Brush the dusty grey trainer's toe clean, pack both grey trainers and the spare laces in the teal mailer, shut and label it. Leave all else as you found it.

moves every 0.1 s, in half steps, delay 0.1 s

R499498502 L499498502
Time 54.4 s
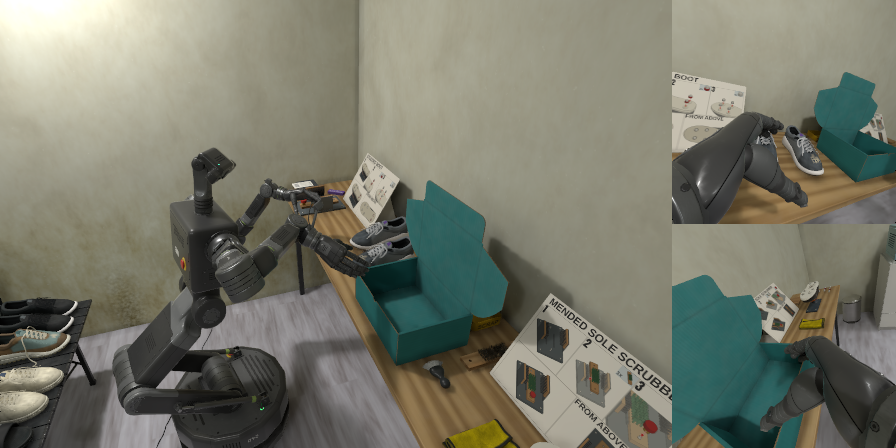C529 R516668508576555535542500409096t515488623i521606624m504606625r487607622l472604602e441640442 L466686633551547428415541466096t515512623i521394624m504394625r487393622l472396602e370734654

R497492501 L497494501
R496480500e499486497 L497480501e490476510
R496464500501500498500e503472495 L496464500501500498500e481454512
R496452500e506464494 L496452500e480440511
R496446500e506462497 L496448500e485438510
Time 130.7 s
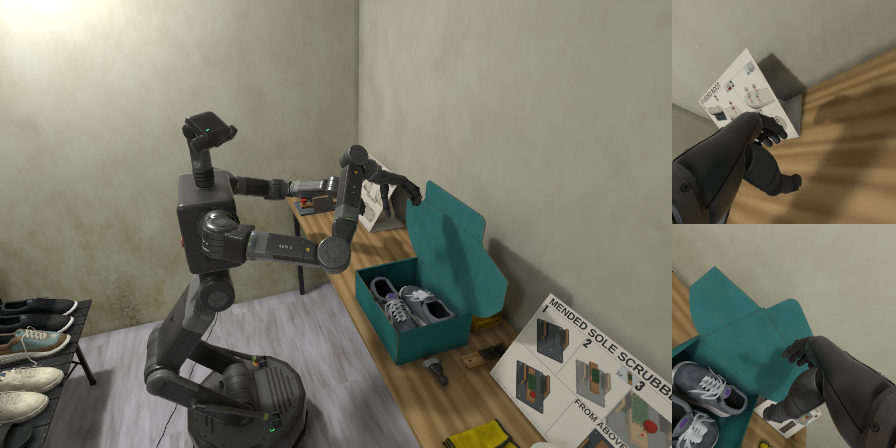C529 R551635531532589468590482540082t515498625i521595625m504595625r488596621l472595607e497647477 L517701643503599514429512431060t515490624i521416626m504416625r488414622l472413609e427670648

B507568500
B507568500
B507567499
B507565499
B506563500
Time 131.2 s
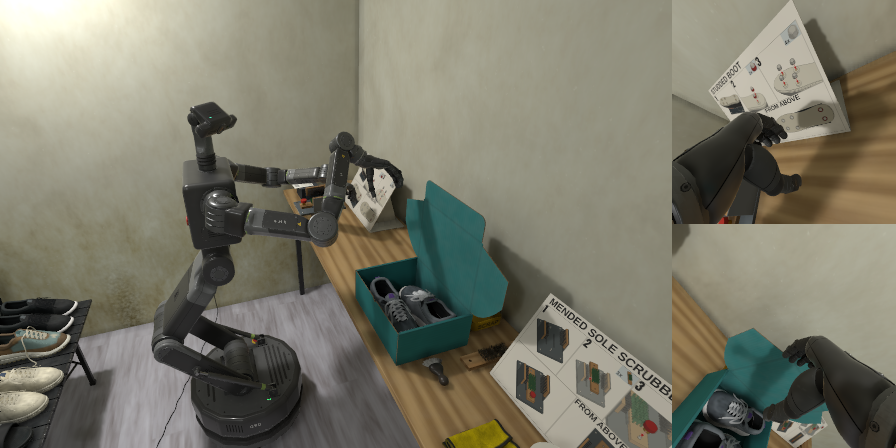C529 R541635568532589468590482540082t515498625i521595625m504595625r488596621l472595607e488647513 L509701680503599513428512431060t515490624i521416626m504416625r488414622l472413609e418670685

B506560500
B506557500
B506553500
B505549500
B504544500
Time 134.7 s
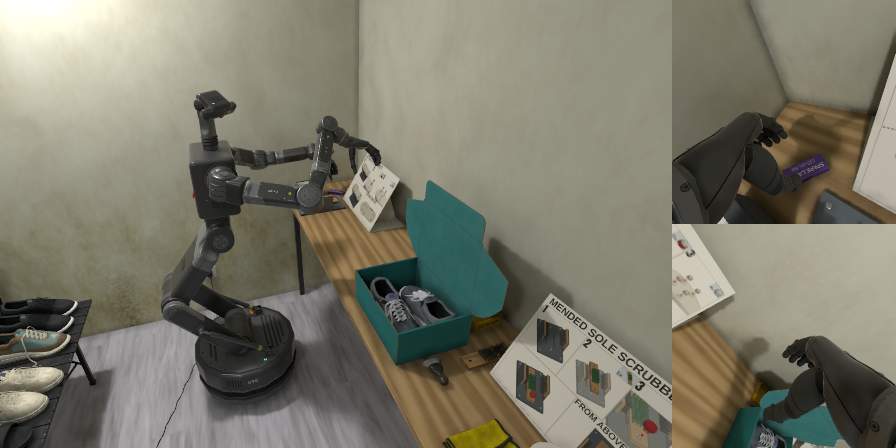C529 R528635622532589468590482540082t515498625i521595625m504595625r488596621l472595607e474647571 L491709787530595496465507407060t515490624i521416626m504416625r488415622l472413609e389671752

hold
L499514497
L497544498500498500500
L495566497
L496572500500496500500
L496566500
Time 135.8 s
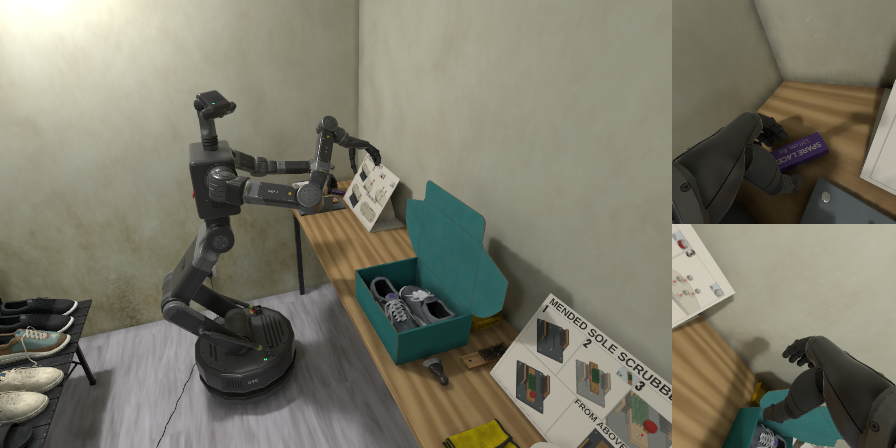C529 R528635622532589468590482540082t515498625i521595625m504595625r488596621l472595607e474647571 L490732787529595496467506406060t515490624i521416626m504416625r488415622l472413609e390679746

hold
Lt500497500i500502500m500503500r500503500l500504500
Lt500495500i500504500m500505500r500505500l500506500
Lm500505500r500505500l500506500
Lt500496500i500504500m500505500r500505500l500506500
Lt500496500i500505500m500505500r500505500l500506500
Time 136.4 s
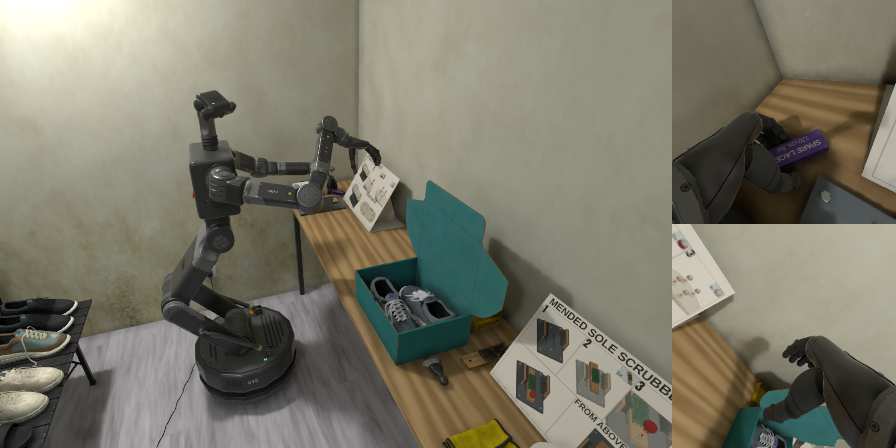C529 R528635622532589468590482540082t515498625i521595625m504595625r488596621l472595607e474647571 L490734787530595496467506406053t515487624i521419626m504420625r488419622l472419609e391679746

Lt499496500i500505500m500505500r500505500l500506500
Lt499496500i500506500m500505500r500505500l500506500
Lt500496500i500506500m500505500r500505500l500506500
Lt500496500i500506500m500505500r500505500l500506500
Lt500495500i500506500m500505500r500505500l500505500
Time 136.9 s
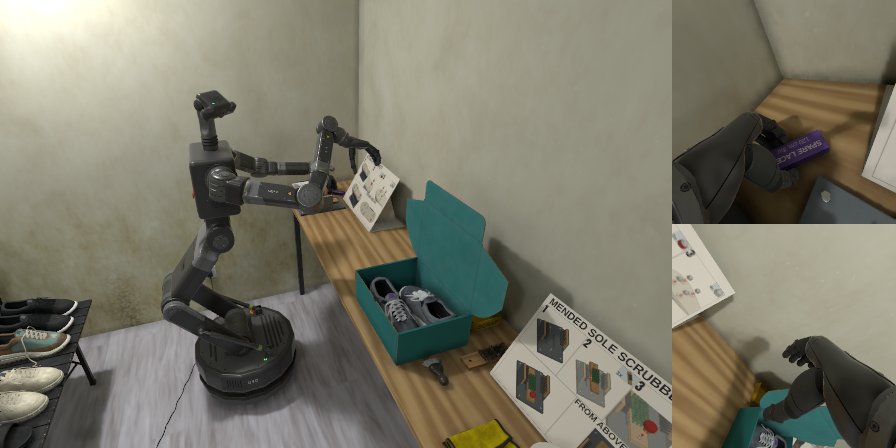C529 R528635622532589468590482540082t515498625i521595625m504595625r488596621l472595607e474647571 L490734787530595496467506406039t515481624i521427626m504428625r488426622l472428609e391679746

Lt500495500i500507500m500505500r500505500l500505500
Lt500499500i500502500m500501500r500506500
Lt501491498i500505498m500502499r500506500
Lt501482496i500509497m500503498
Lt502476494i500512497m500505498r500502499
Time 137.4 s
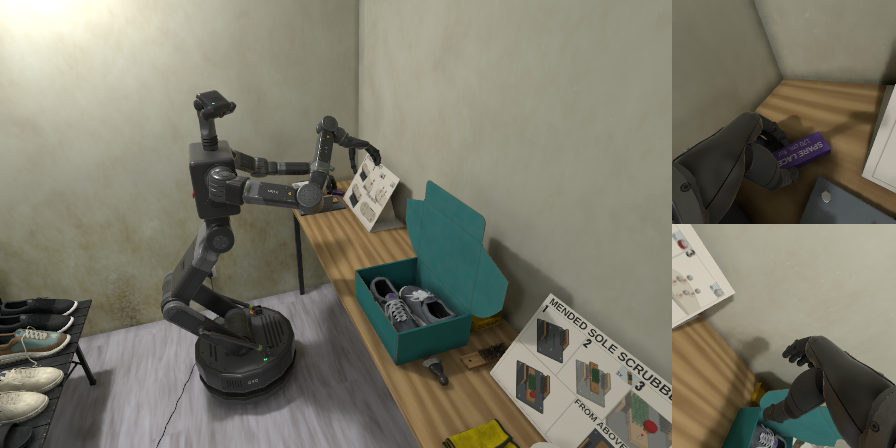C529 R528635621532589468590482540082t515498625i521595625m504595625r488596621l472595607e474647571 L490733787530595496467507406032t516479625i521432626m504432625r488433622l472435609e391679746

Lr500503499
Lt501477494i499513497m500506499l500501500
Li499514496m500506498r500502499
hold
L497494498t500478494
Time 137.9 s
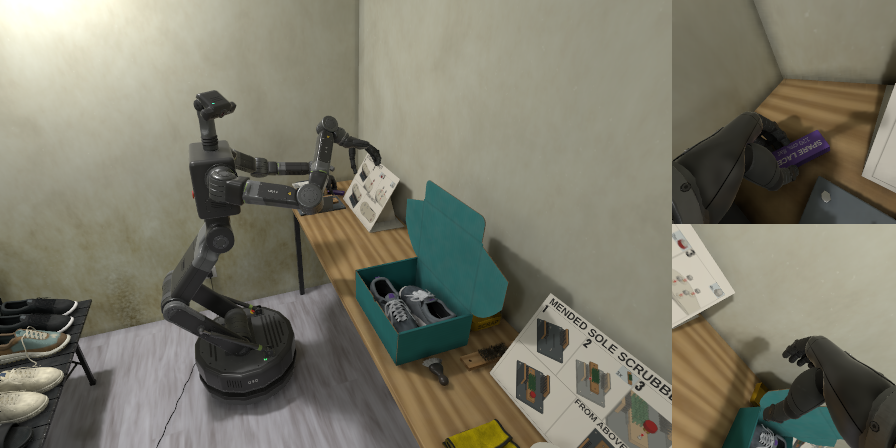C529 R528635621532589468590482540082t515498625i521595625m504595625r488596621l472595607e474647571 L490733787529595496467506406031t516477624i521432626m504432625r488433622l472436609e391679746

L497468498e496486511
L498440499e494476518
L500422496e493474519
L504420486498504499500
L508416475498508499500
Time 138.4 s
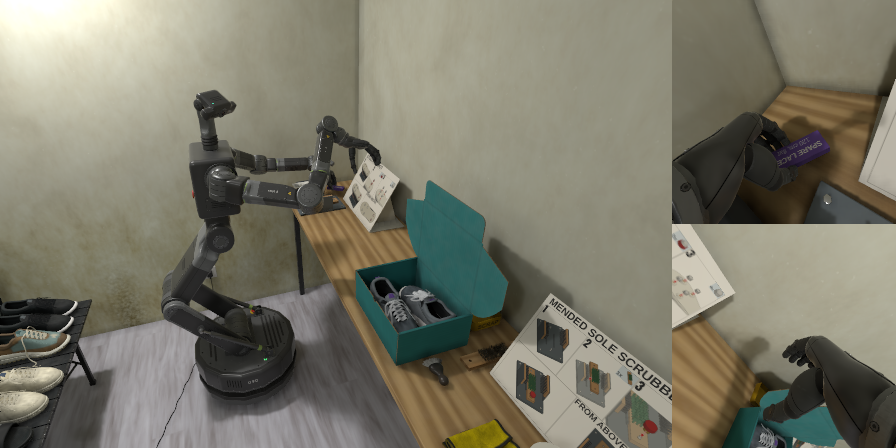C529 R528635622532589468590482540082t515498625i521595625m504595625r488596621l472595607e474647571 L490724787530595496467506406030t515478624i521432626m504432625r488433621l472436609e389676749

L513414461498514496500
L517416450498518496500
L521418440495520497500
L526426432495522497500
L529430427496524495500
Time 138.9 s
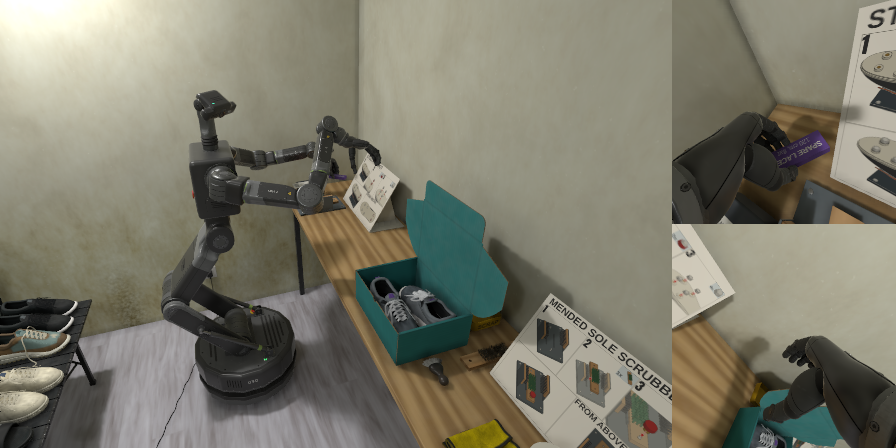C529 R528635622532589468590482540082t515498625i521595625m504595625r488596621l472595607e474647571 L494702776531594490456505410030t515478624i521432626m504432625r488433621l472436609e389670752

L529438422494526494500e520482498
L528444419494528494500e521484496
L530458416494530494500e524492491
L533472411494530494500e528500484
L535488407492530493500e528506479
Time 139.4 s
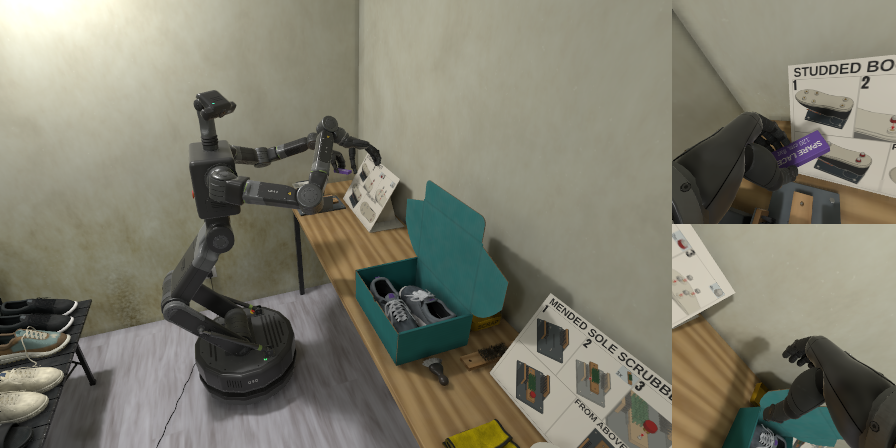C529 R528635622532589468590482540082t515498625i521595625m504595625r488596621l472595607e474647571 L503687752531592476433503426030t515478624i521432626m504432625r488433621l472436609e396667750

L534504409492530493500
L531528414494530494500
L528540424494526494500
L518528453496516495500
L505508484
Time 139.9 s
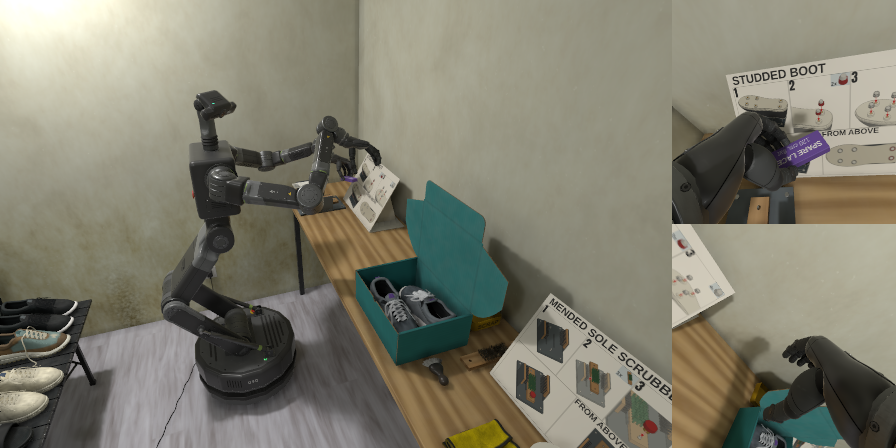C529 R528635621532589468590482540082t515498625i521595625m504595625r488596621l472595607e474647571 L511691731528589464418503443030t515478624i521432626m504432625r488433621l472436609e401671744

hold
hold
hold
hold
L498498499 B500499500
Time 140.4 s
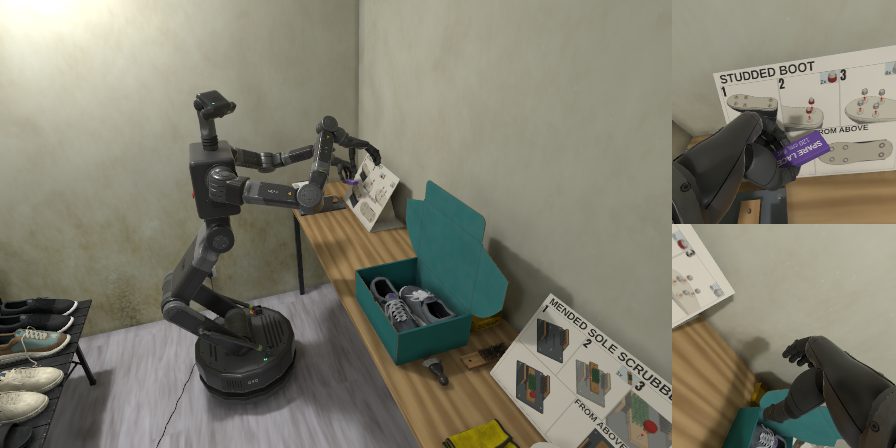C529 R528635621532589468590482540082t515498625i521595625m504595625r488596621l472595607e474647571 L512693729528588463416504445030t515478624i521432626m504432625r488433621l472436609e401672743

B500495500
B499489500
Lt499478494m500505499r500501500 B498482500
B498476499
B498471499
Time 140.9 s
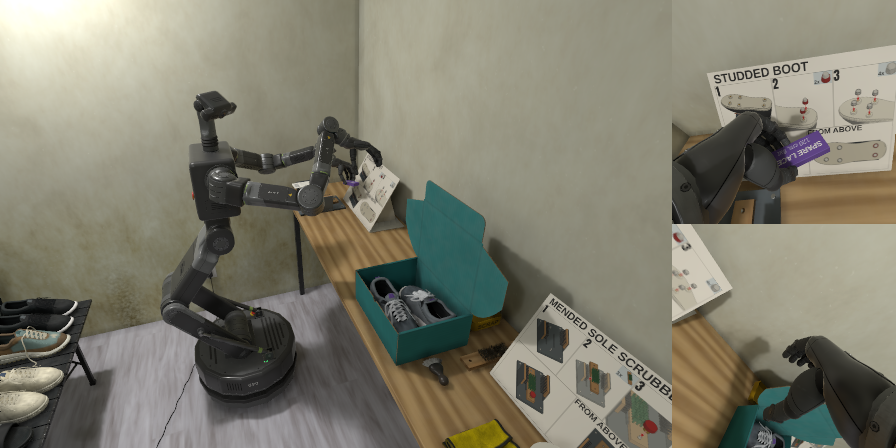C529 R530635615532589467590482540082t515498625i521595625m504595625r488596621l472595607e476647563 L514693722528588463416504445030t514477624i521432626m504432625r487432622l472436609e403672736

B497466500
B497461500
B496456499
B496452499
B496447499
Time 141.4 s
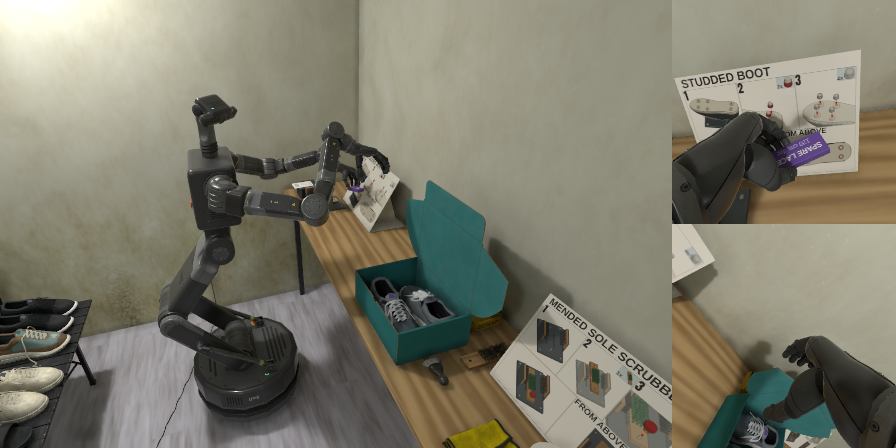C529 R536635593532589467590482540082t515498625i521595625m504595625r488596621l472595607e482647542 L520693700528588462416504446030t514477624i521432626m504432625r487431622l472436609e409672715

B495443499
Lt502478494m501506498r500503499 B495441499
B495438499
B495436499
B494433499
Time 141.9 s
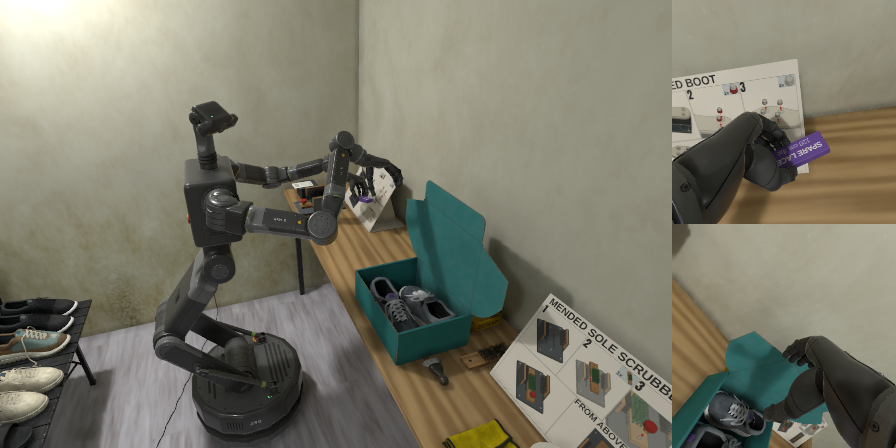C529 R543635563532589467590482539082t515498625i521595625m504595625r488596621l472595607e488647516 L528693671528588463416504446030t514477624i521432626m505432625r487432622l472436609e416672689

B494432499
B494431498
B494431498
B495431499
B495432499
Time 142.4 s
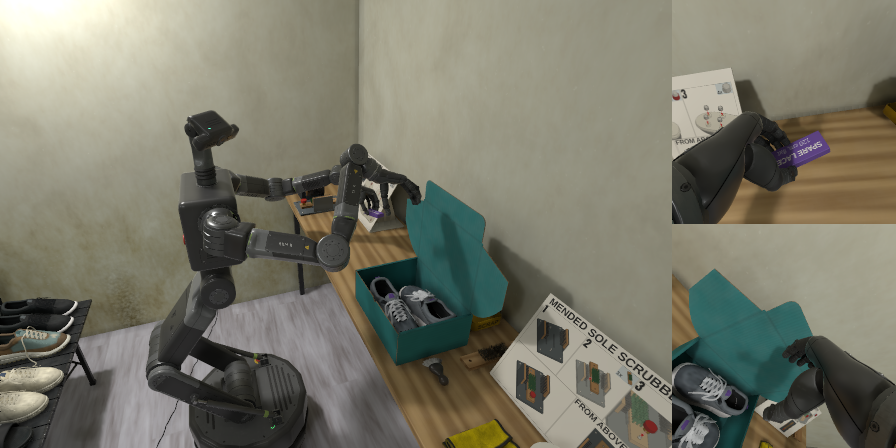C529 R552635525532589467590482539082t515498625i521595625m504595625r488596621l472595607e497647479 L538693633528588462416504446030t514477624i521432626m505432625r487432622l472436609e426672653

B494433499
B494436499
B495437499
B495439499
B495442499
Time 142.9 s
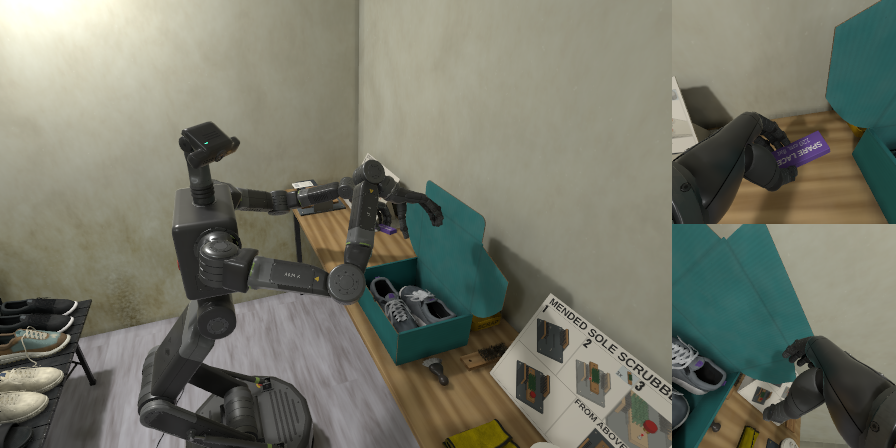C529 R561635490532589467591482538082t515498625i521595625m504595625r488596621l472595607e506647444 L547692598528588462415504447030t514477624i521432626m505432625r487432622l472436609e436672617

B496447499
B496451499
B496455499
B497461500
B497465500
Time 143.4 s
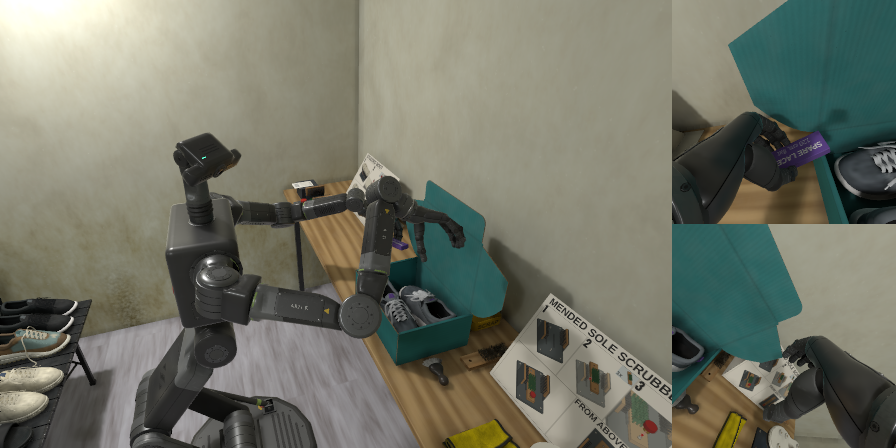C529 R568635462532589467591482538082t515498625i521595625m504595625r488596621l472595607e512647415 L554692570528589462415504447030t514477624i521432626m505432625r487432622l472436609e443672589

Lt503478494m500506498 B498469499
B498476499
B498482500
B499487500
B500493500
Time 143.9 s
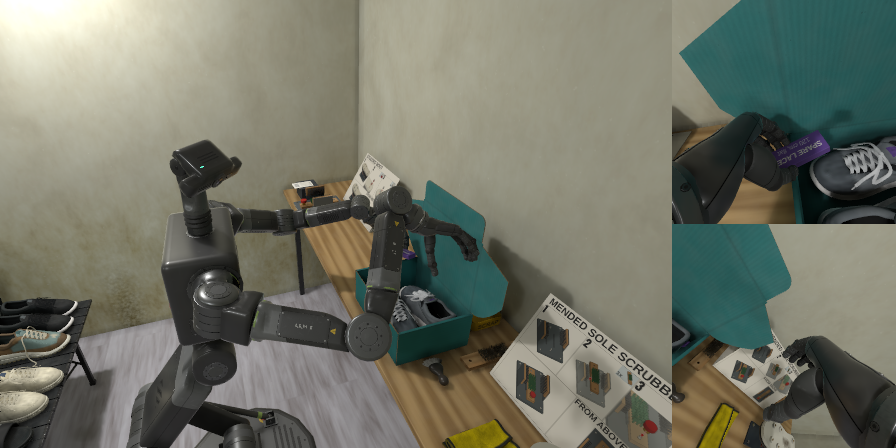C529 R571635448532589467591482538082t515498625i521595625m504595625r488596621l472595607e516647400 L557693556527589462415504447030t516477624i521432626m504432625r487432621l472436609e447672574

hold
hold
hold
hold
hold
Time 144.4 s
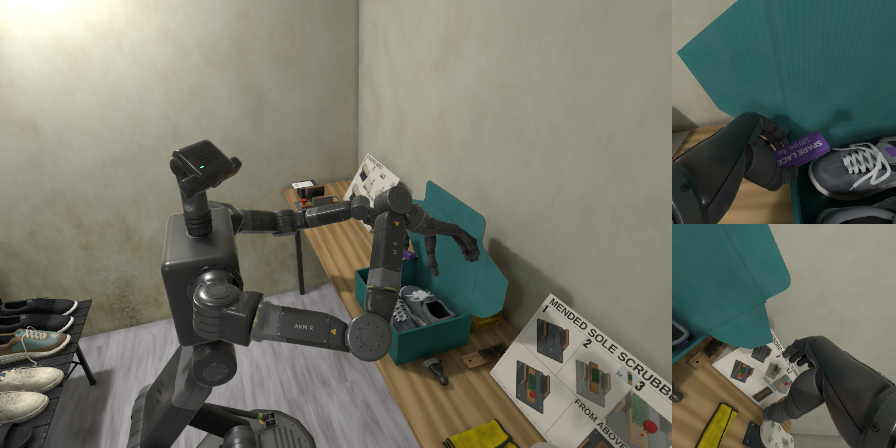C529 R572635448532589467591482538082t515498625i521595625m504595625r488596621l472595607e517647398 L558693556528588462415504447030t516477624i521432626m504432625r487432621l472436609e447672572

hold
Lt500478494r501502500
hold
hold
L513472470498512496500
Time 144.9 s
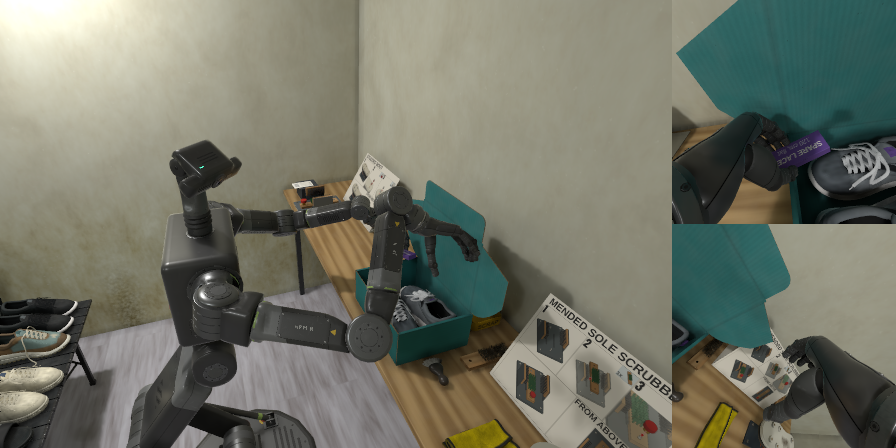C529 R572635448532589467591482538082t515498625i521595625m504595625r488596621l472595607e517647398 L558693556528588462415504447030t515477624i521432626m504432625r488432622l472436609e447672572

L527454442496524495500
L534488430494530494500
L529538438496526495500
L518542462498516496500
hold
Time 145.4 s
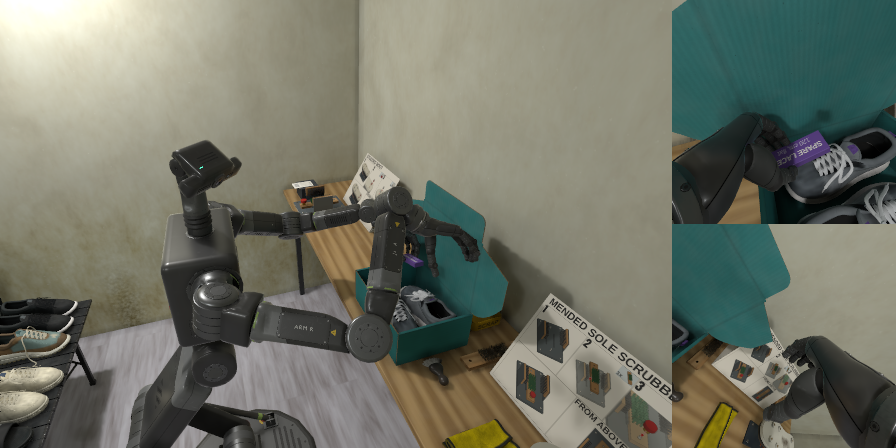C529 R572635447532589467591482538082t515498625i521595625m504595625r488596621l472595607e517647398 L565694541522586454406506466030t515477624i521432626m504432625r488432622l472436609e455672565

hold
L495496501
L498502496
L505520480511500504500
L512542463521500508500
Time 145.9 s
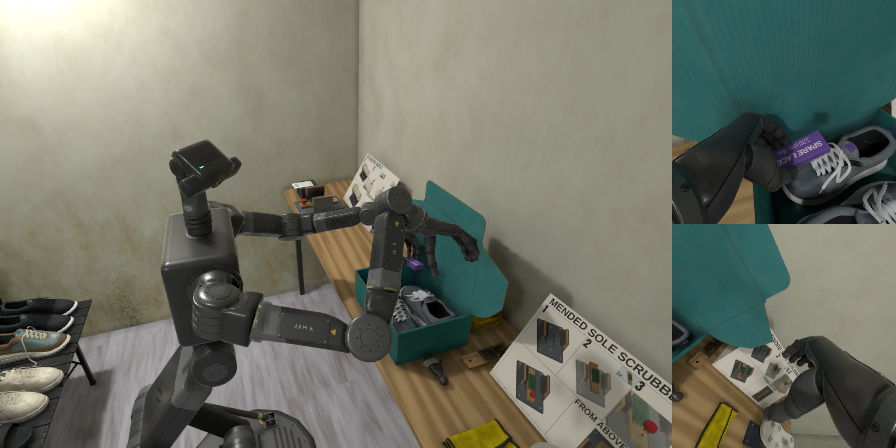C529 R571635448532589467591482538082t515498625i521595625m504595625r488596621l472595607e517647398 L565696540521587456406506466030t515477624i521432626m504432625r488432622l472436609e455672564

L513554466519500507500
L505560480512500503500
L500552493
L497542498t501483496i500510498m500504499
L497528501500500500500t500494499i500503499m500502499r500501500
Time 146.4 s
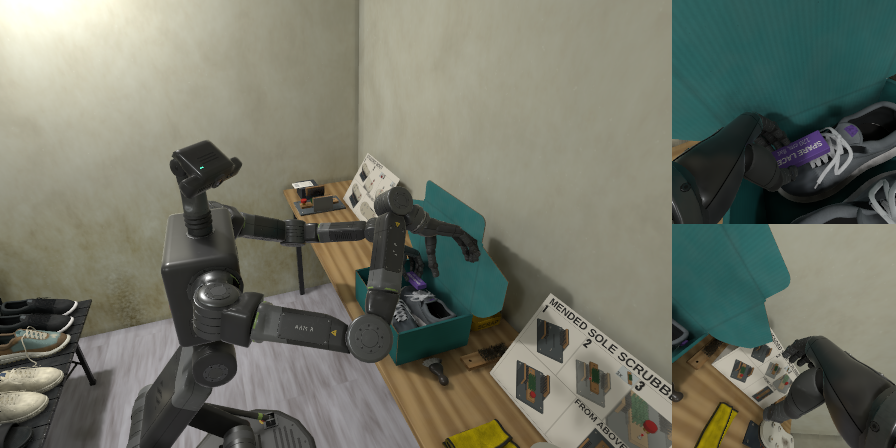C529 R572635448532589467591482538082t515498625i521595625m504595625r488596621l472595607e517647398 L567709535519592465406507467030t515477624i521432626m504432625r488432622l472436609e457675559

L497520501t500501500i500499500m500499500r500499500l500499500
L498510499t500501500i500499500m500499500r500498500l500498500
Lt500501500i500498500m500498500r500498500l500497500
Lt500502500i500498500m500498500r500497500l500497500
Lt500505500i500493500m500494500r500493500l500493500
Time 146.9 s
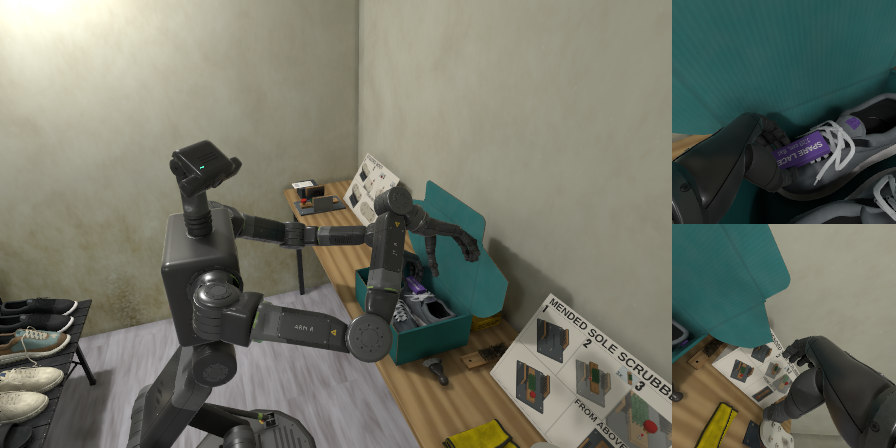C529 R572635448532589467591482538082t515498625i521595625m504595625r488596621l472595607e517647398 L567713535518592465406506467036t515480625i521429626m504429625r488429622l472433609e457677558

Lt500508500i500490500m500490500r500490500l500485500
Lt500506500l500486500
Lt500503500
hold
L497492501i500499500m500499500r500498500l500498500
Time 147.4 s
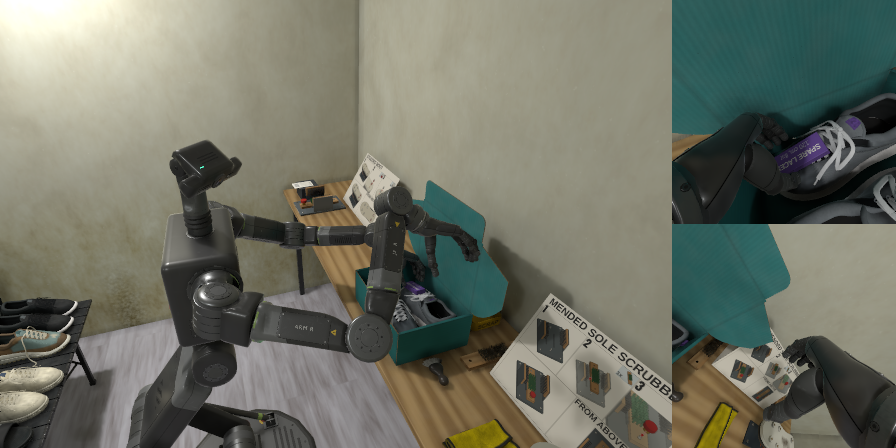C529 R572635448532589467591482538082t515498625i521595625m504595625r488596621l472595607e517647398 L567713535518592465406506467053t515487625i521420626m504420625r488420622l472418609e457677558

L498466499t500505500i500495500m500495500r500494500l501497501
L500440496500498500500t500502500i500498500m500498500r500498500l501498500e510474510
L504442481504498500500t500506500i500494500m500494500r500494500l500494499
L507460467507496500500t500510500i500490500m500490500r500490500l500490497
L513480454512496500500t500515500i500485500m500485500r500485500l500487496
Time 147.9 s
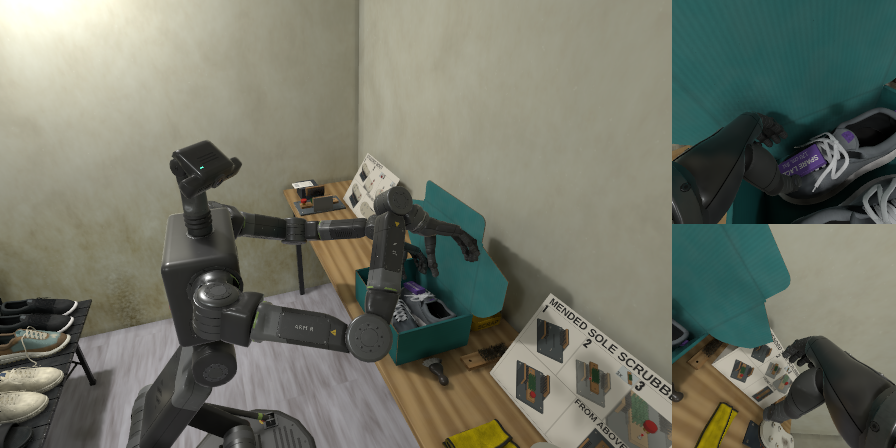C529 R572635448532589467591482538082t515498625i521595625m504595625r488596621l472595607e517647398 L568703533519593467406507466063t515492625i521414626m504414625r488413622l472412609e459673559

L517492447513494501500t500512500m500488500r500488499l500491496
L517496443513494501500i500494499l500495498
L517498443514494499500m500496500
L517498443514494499500
L517498443514494499500m500497499
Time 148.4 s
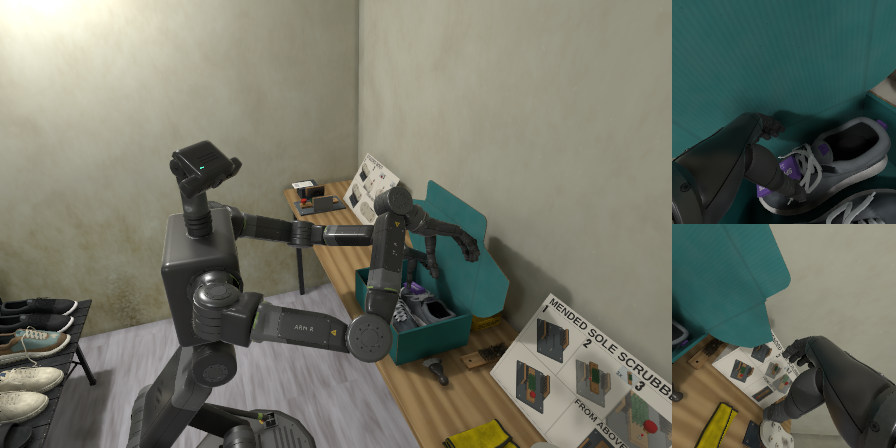C529 R572635448532589467591482538082t515498625i521595625m504595625r488596621l472595607e517647398 L573702518520596481408512461092t515506625i521400625m504400626r488399621l472400605e468671547

L517498443514496499500
L516500445512496500500
L515508451512494500500
L511516460510496499500e517488454
L506530474507498500500m500501500e512490472
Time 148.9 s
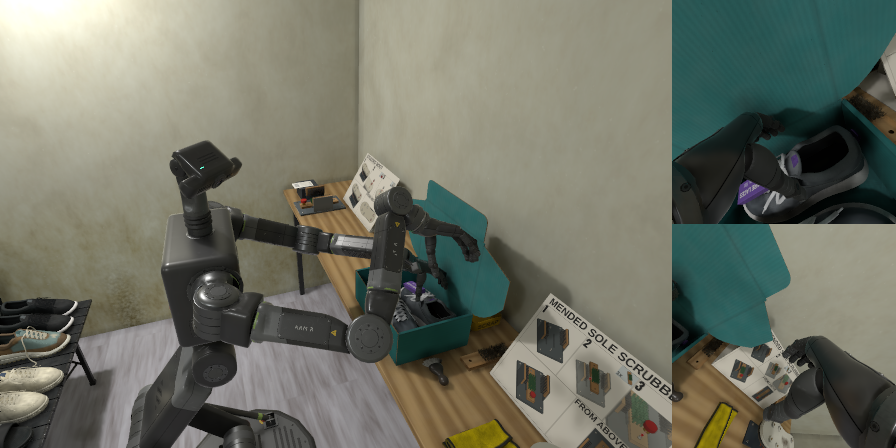C529 R572635447532589467591482538082t515498625i521595625m504595625r488596621l472595607e517647398 L578704505521597492410516459092t515506625i521400625m504399625r488399621l472400605e473669535

L502542489e506496485
L499552497e501500491
L498550499e500500493
L496544500e501500494
L496536502e503498495
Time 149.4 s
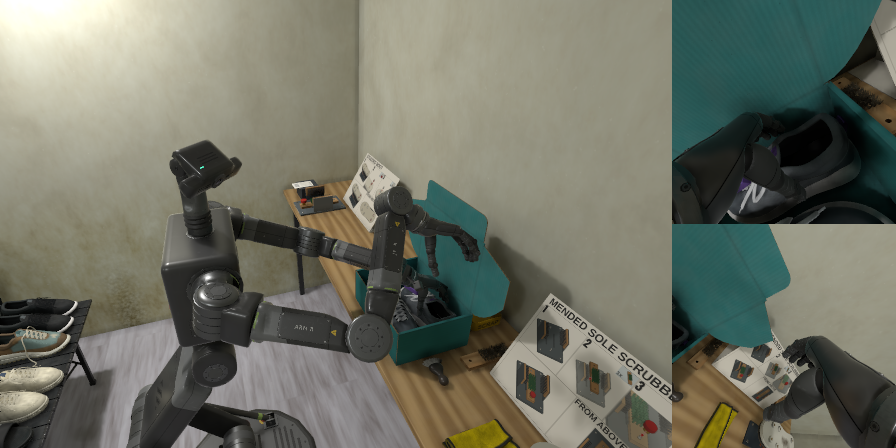C529 R572635448532589467591482538082t515498625i521595625m504595625r488596621l472595607e517647398 L579716503521598494410517459092t515506625i521400625m504400625r488399621l472400605e475668531

L496518502e502496497
Le504498498
hold
Lt500499500i500502501m500504501r500504500l500502501
L497498501t500497500m500506501r500506500l500504502
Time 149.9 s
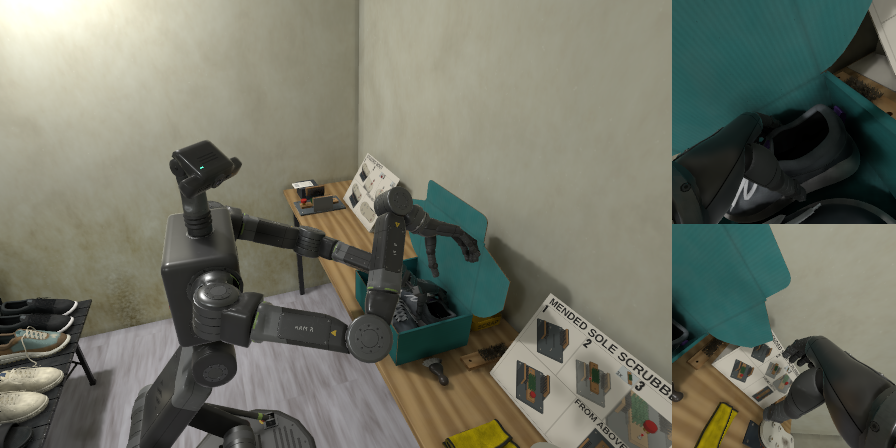C529 R572635447532589467591482538082t515498625i521595625m504595625r488596621l472595607e517647398 L578720503521598494410517459092t515506625i521398625m504400625r488399621l472400605e475667531

Lm500505500r500506500
Lt500497499i499502500m500504499r500506500l500504502
Lt500497499m500504499r500506500l500499500
Lt500496500m500505500r500501500l500499500
Lt500494500m500505500
Lt500494500m500500501
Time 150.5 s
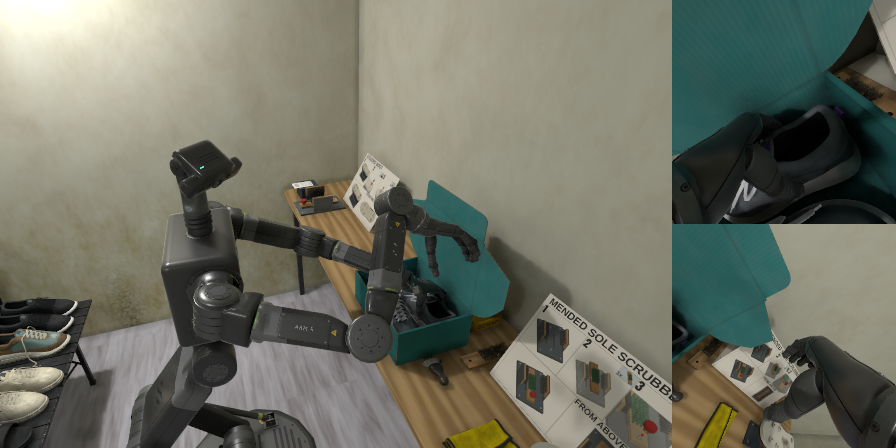C529 R572635447532589467591482538082t515498625i521595625m504595625r488596621l472595607e517647398 L579720503521598494410517459081t515500624i521400625m504408625r488406621l472403606e475667531

Lt500499500i500502500m500501500r500501501l500498499
Lt501486501i500510502m500506500r500504501
Lt502470498i500519502m500511499r500506501
Lt503458494i500523502m500514499r500506500
Lr500506500
Lt503458493i499520501m501514499r500506500
Lm501514498r500507500
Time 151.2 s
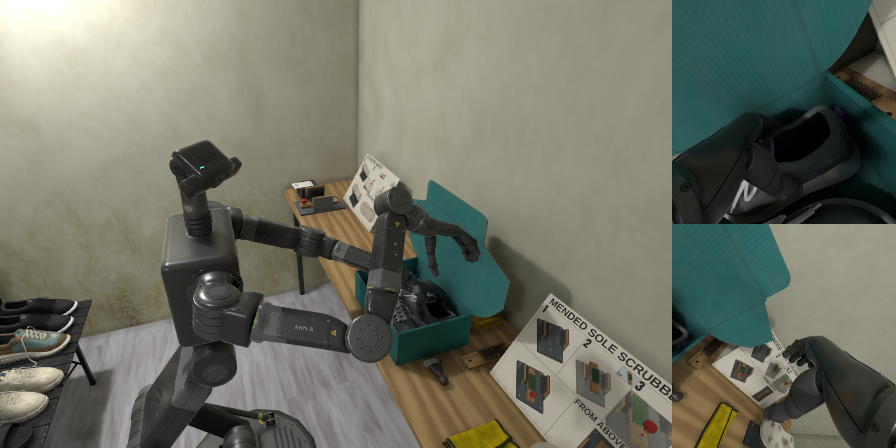C529 R572635447532589467591482538082t515498625i521595625m504595625r488596621l472595607e517647398 L578720503521598494410517459073t515496625i521406626m504410625r488407622l472401605e475667531

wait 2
L496498502501498498500
L494496506502498497500
L493496512
L492498518
L492502518t501457492
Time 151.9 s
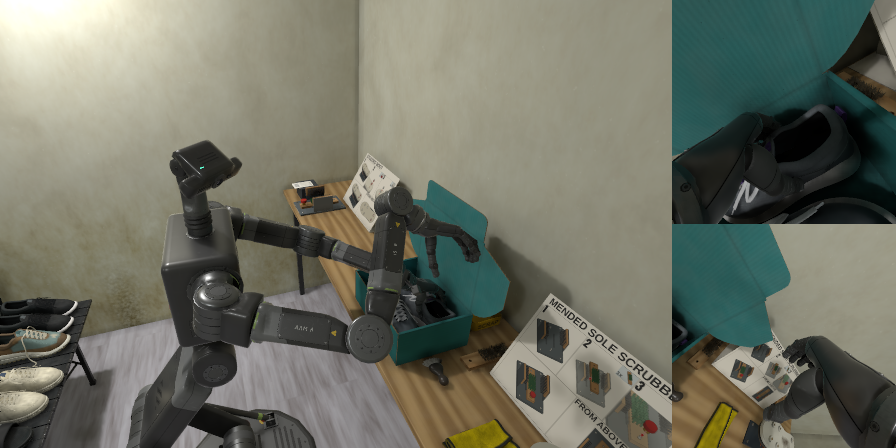C529 R572635447532589467591482538082t515498625i521595625m504595625r488596621l472595607e517647398 L578719504522597495411518459073t517496625i521407626m504411625r488409621l472401605e474668533

L493506512t499467496i500513501m500510499r500504500
Lt498489500i500505501m500503500r500501500
L497506505t499501500i500500501m500499500r500499500
Lt498501500i500500501m500499500r500498500l500499499
Lt498501500i500501500m500498500r500498500l500498499
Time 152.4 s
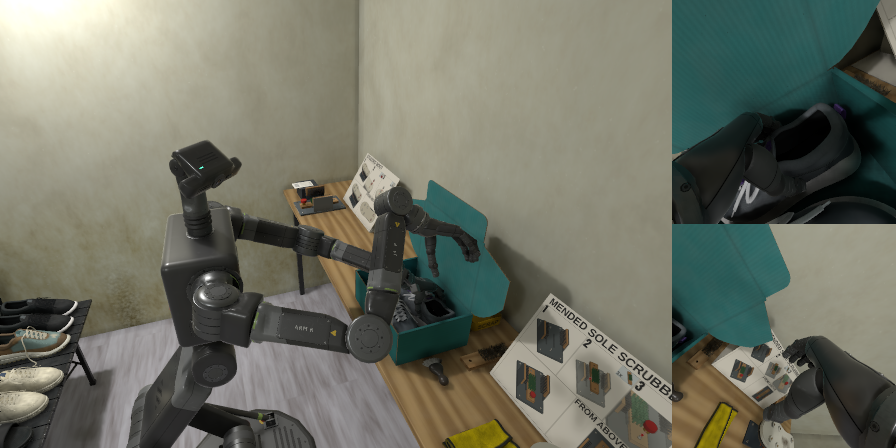C529 R572635447532589467591482538082t515498625i521595625m504595625r488596621l472595607e517647398 L578720506522597495411518458079t519499625i521402626m504409625r488408621l472401605e474668534

Lt498501500i500501500m500498500r500497500l500497499
Lt498505500i499498500m500493500r500494500l500497499
Lt498505500l500498499
Lt498504500i499497500
Lt499501500
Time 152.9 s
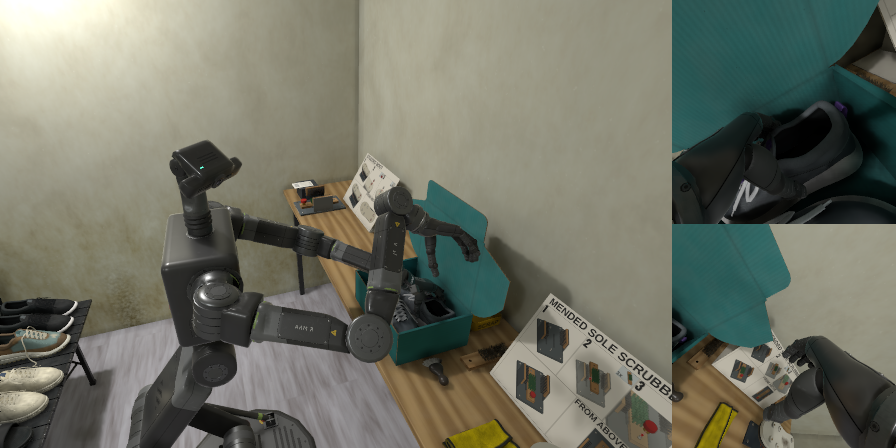C529 R572635447532589467591482538082t515498625i521595625m504595625r488596621l472595607e517647398 L577721506522597495411518458091t516505625i520397625m504402625r488401621l472397603e474669534

Ll500501501
Ll500502501
Lt499500500i501502501l500503502
Ll500503502
hold
R499494506501500498500t500501500i500496501m500498500r500496500l500497501 L496494500i500504501
R508472535509498496500t500506500i500490501m500492500r500491500l500492502 L494472499
R519448567517496491500t500510500i500488500m500488500r500487500l500488502 L491448499i500504501
R524440586520496489500t500509500i500491500m500488500r500487500l500489500 L488430500i500501500
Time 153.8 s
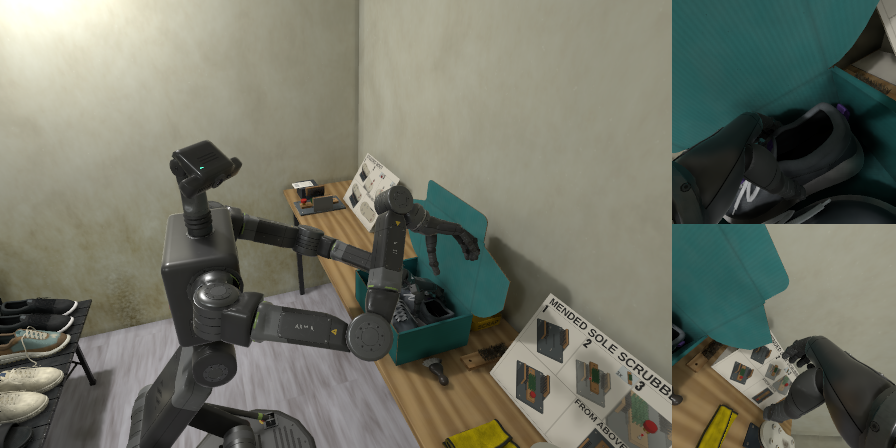C529 R573633450533589470590480538076t515500625i521591626m504592626r488591621l473590609e517646400 L577719505522597495411518458090t515505625i521399626m504402625r488401621l472401605e474668535

R524446590522496490500t500509500i500491500m500488500r500489500 L484424500i500501500
R526454591523496488500t500509500i500495500m500495500r500495500l500499499 L473416498498500499500i500501500e500468535
R528460591524496486500t500509500i500495500m500495500r500497500l500499500 L460412505497500498500t500498500i500502500m500503500r500503500
R529466593524496486500t500502499i500496499m500497499 L448426530490498497500t500493500i500507500m500509501r500509500l500505502
R530472596524496486500t501515497i500488498m500493498 L439442557484496495500t500489499i500510499m500512500r499512500l500508503
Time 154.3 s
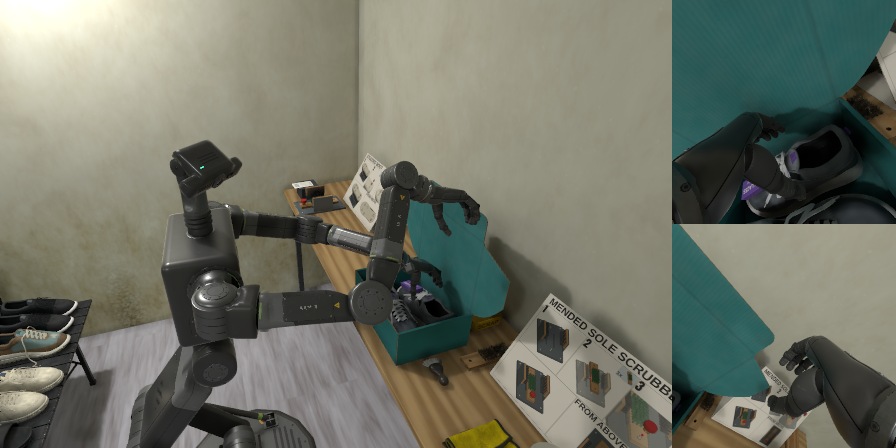C529 R581620474542590489586464535047t515515625i521578626m504577626r488577621l473579609e517638418 L571698505523597494411519458088t515505625i521402626m504403625r488402621l472401605e473661544

R530480600526494487500t500501500i500499500m499500500 L438454579478494494500t500490500i500510500m500512500r499512500l500507503
R530488600527494486500t501512498i500495499m500498500 L443460590476494490500t500490500i500510500m500512500r500512500l500508502e432506593
R531500599527496486500t499495501i500505501m500503501 L449460595476492490500t500488500i500512500m500511500r500511500l500512501
R528510591524496486500 L455460597475492492500i500511500m500505500r500505500l500512500
R519510555517498491500 L462458598476494490500t500498500i500501500m500502500r500503500
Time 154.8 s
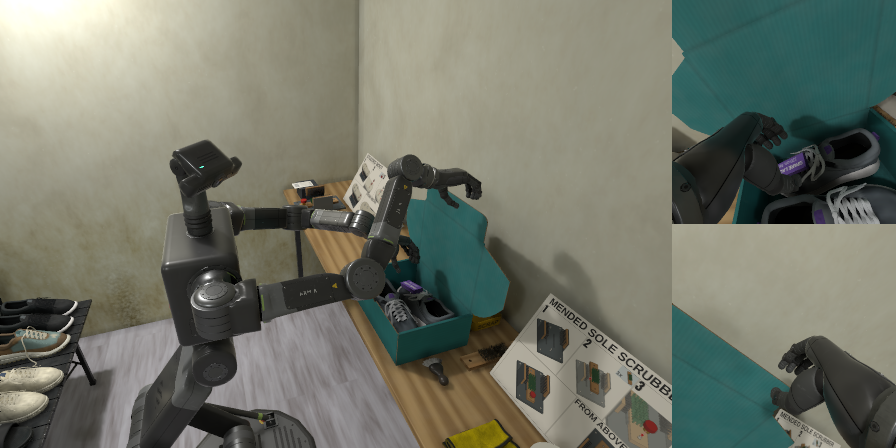C529 R590616501551585511580448529032t516525623i521571625m504573625r488576621l473578609e514635434 L557685525531592478415517450053t515488625i521418626m504422626r487421622l473416610e457663568

R506502517 L466460598476494490500t501486498i500507499m500506499
L470458599476494490500t500497500i500502500m500501500e432488553
L477458600476494490500t500491498i500508499m500503499e437486544
L483458601476492490500t500504500i500499500m500498500e448486534
L489460602476492490500i500498500e454486527
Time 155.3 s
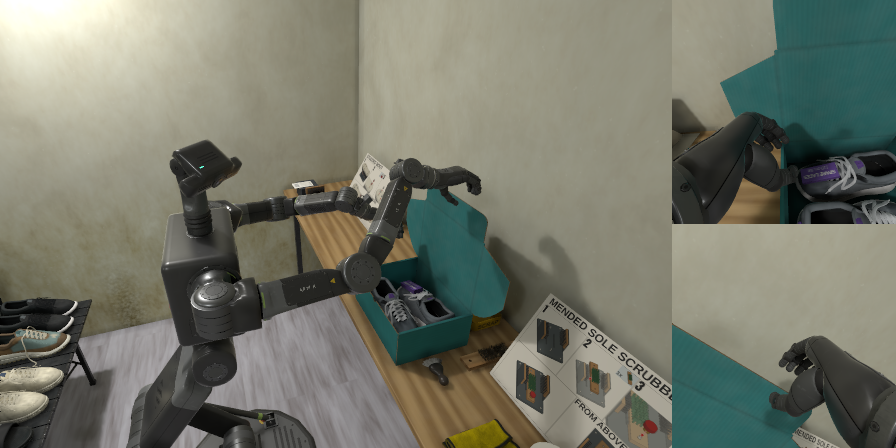C529 R593617509554582518578443525041t515519624i521575626m504575625r488576621l473578609e512635438 L549675551541582460419511442036t515477624i521427625m504426625r487424622l473422609e438661583

L494462603477494491500t500505501
L498460603478494490500
L502462600478492490500
L507464599479492492500
L516464600480494491500
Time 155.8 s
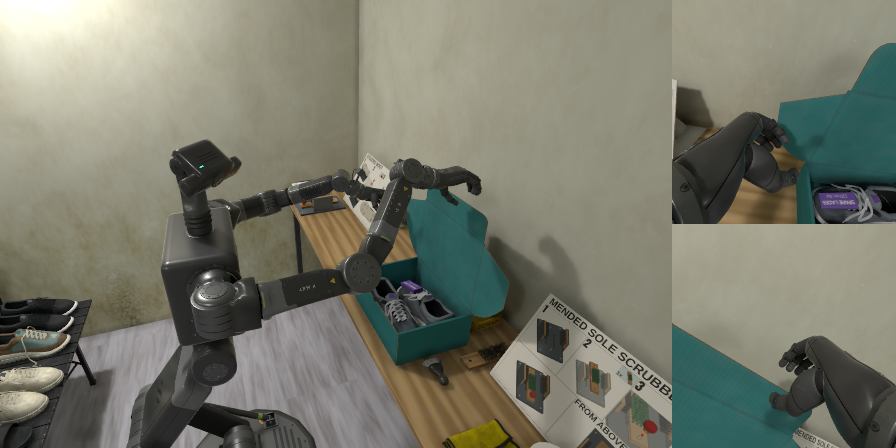C529 R593617509555582518578443525041t515519624i521575626m504575625r488576621l473578609e512635438 L549663581551566445425504434041t515481624i521425625m504425625r487424622l473422609e431657588

L522468589482494492500
L514478555487496495500
L504490516
hold
hold
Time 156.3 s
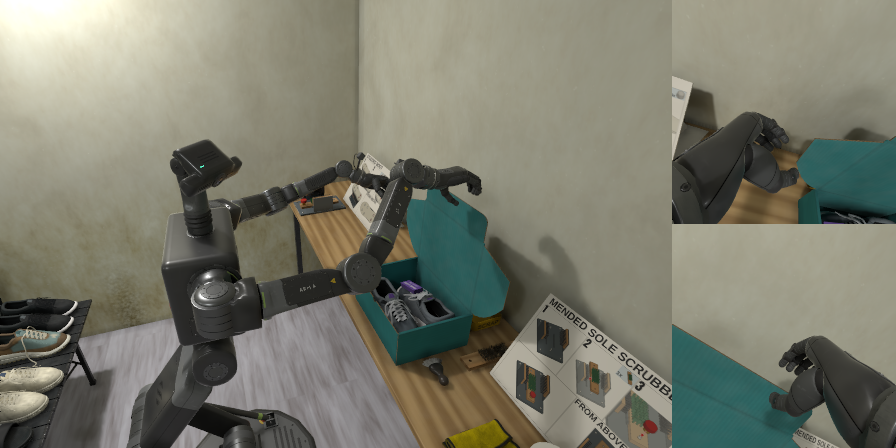C529 R593617509554582518578443525041t515519624i521575626m504575625r488576621l473578609e512635438 L553658597555557439426499432041t515481624i521425625m504425625r487424622l473422609e436655586

R498498496
hold
hold
R500498496
hold
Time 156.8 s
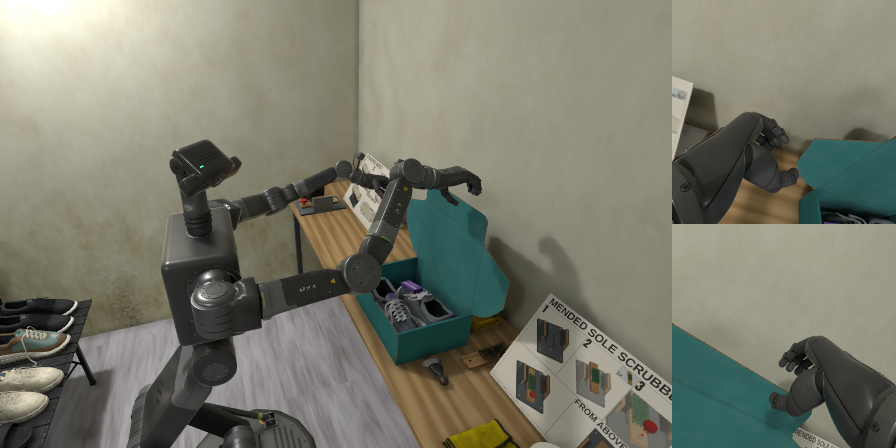C529 R593617509554582518578443525041t515519624i521575626m504575625r488576621l473578609e512636438 L553658597556557440427499432041t515481624i521425625m504425625r487424622l473422609e436655586

hold
hold
R506506494500496500500t500503500i500498500m500497500r500498500l500498500
R514514492500494500500t501507499i500496499m500498499r500493500l500493500
R515520490t500503500i500497500m500498500r500498500l500499500
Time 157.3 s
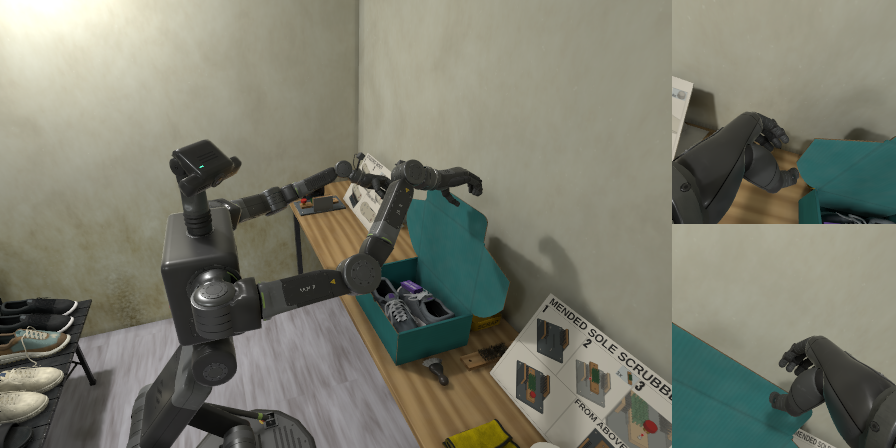C529 R594618509554582518578443527039t515520624i521574626m504574625r488575621l473577609e512636438 L553658597556557440427499432041t515481624i521425625m504425625r487424622l473422609e436655586

R508522493501498498500t500506500i500493500m500494500r500495500l500495500
R503524495t500510500i500489500m500489500r500491500l500491500
R500524496t500508500i500494500m500491500r500492500l500492500
R498526496t501516496i500492498m500496499r500494500l500494500
R497526498t500499500i500498500m500499500r500499500l500498500
